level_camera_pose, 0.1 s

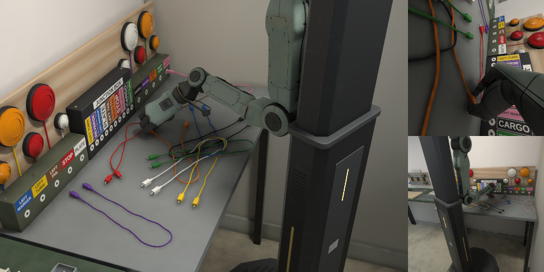R -199 861 1414, -44 77 46, -72 0 -69, 10, tips 19 35 149, 21 77 150, 8 53 90, -13 48 80. Base. Camera 880, -1 54 84, 100 1 0
R450715603456577546428500431010t500500500i500500500m500500500r500500500 B500500500

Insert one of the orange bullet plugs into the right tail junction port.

R450716604456577546428500431010t500501500i501500500m499500500
